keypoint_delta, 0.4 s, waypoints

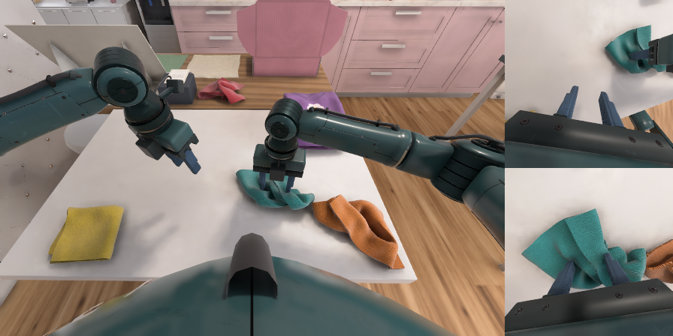R 60 457 339, 0 100 1, 98 0 -18, 55. L -141 347 317, 18 98 13, 85 -8 -52, 39. Base. Head 0 49. Camera 1288, 0 75 66, 100 0 0

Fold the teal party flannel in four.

R500462500505500500495501496 L500500500 B500500500
